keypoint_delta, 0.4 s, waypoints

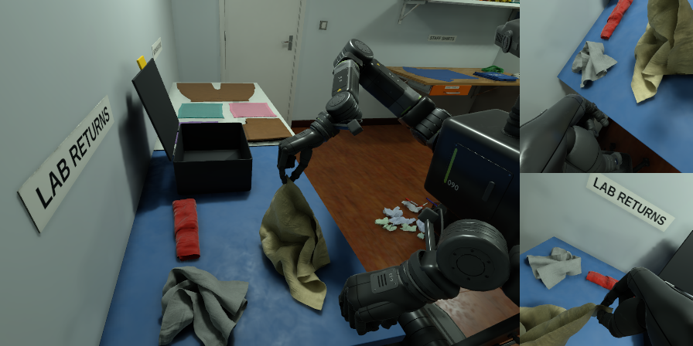R 92 378 572, -16 96 -23, -97 -20 -15, 0, tips 16 41 123, 16 55 124, 6 45 63, -10 43 56, -22 42 51. L 212 456 260, 16 99 -4, 96 -17 -24, 28, tips 15 -17 124, 15 -76 125, 6 -43 74, -10 -40 66, -22 -39 59. Base. Camera 577, 3 53 84, 100 -5 0

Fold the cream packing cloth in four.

R501458507485499506486496505t501512495i502488495m500499501r500500500l500500500 L500500500496500501504499499t500500500i500500500r500500500l500500500 B500500500
